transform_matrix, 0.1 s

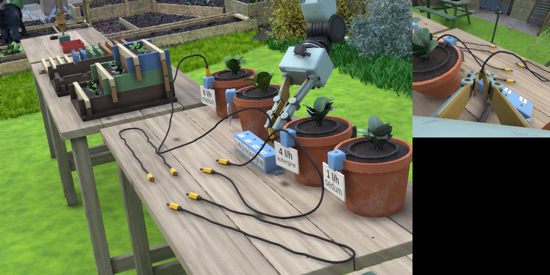R 767 116 112, 71 41 -57, 50 -87 0, 13. Base. Camera 1407 1618 686, -27 -90 -34, -94 32 -12
matrix: 0.499 0.497 0.710 0.767 0.282 -0.868 0.409 0.116 0.819 -0.003 -0.573 0.112; gripper: 0.013
base: 0.000 0.000 0.000

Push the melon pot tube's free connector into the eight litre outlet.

matrix: 0.500 0.496 0.710 0.776 0.283 -0.868 0.408 0.122 0.819 -0.003 -0.574 0.107; gripper: 0.000
